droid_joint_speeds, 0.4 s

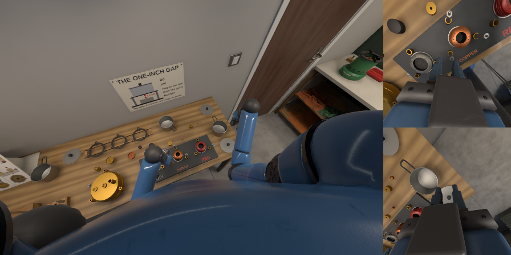R joints 25 5 115 0 -110 0, 444 -386 163, 16 -7 -98, -43 -90 0, 27. L joints -29 -17 129 1 -101 -7, 322 79 122, 15 -11 -98, -58 -81 0, 27. Torso joints 830. Base. Camera 95 -15 859, 48 -11 -87, -22 -98 0

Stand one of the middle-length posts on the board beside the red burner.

[0.00, 0.00, -0.01, 0.00, 0.00, 0.00, 0.71, 1.06, -0.04, 0.13, 0.16, -0.18, -0.99, 0.72, 0.000, 0.000, 0.000, 0.000]
